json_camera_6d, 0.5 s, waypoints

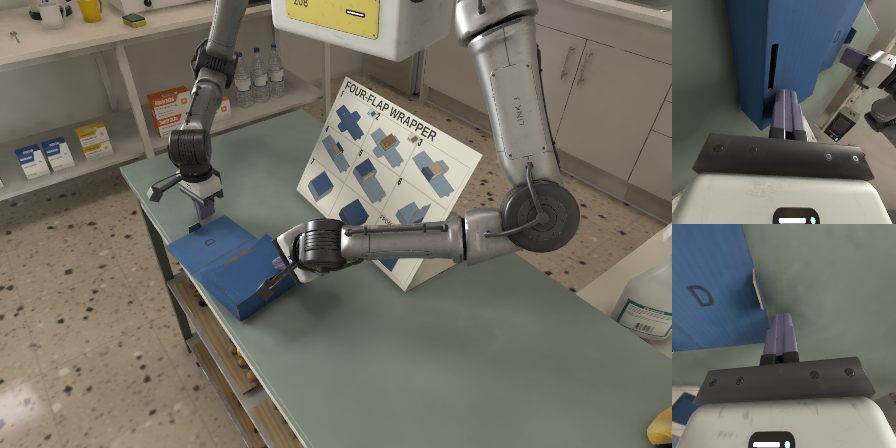R -304 -30 1130, 0 77 64, -75 -43 51, 0. L -102 71 945, -49 22 84, -49 -87 -6, 0. Base. Camera 719, -1 -77 -64
{"right": {"position": [-0.304, -0.030, 1.130], "rotation": [-0.666, 0.482, -0.569, -0.746, -0.426, 0.512], "gripper": 0.000}, "left": {"position": [-0.102, 0.071, 0.945], "rotation": [-0.721, 0.445, -0.532, -0.490, -0.869, -0.062], "gripper": 0.000}, "base": [0.000, 0.000, 0.000]}

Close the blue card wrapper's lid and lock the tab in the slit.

{"right": {"position": [-0.298, -0.017, 1.133], "rotation": [-0.667, 0.482, -0.569, -0.745, -0.427, 0.512], "gripper": 0.000}, "left": {"position": [-0.101, 0.074, 0.948], "rotation": [-0.721, 0.446, -0.531, -0.494, -0.867, -0.058], "gripper": 0.000}, "base": [0.000, 0.000, 0.000]}
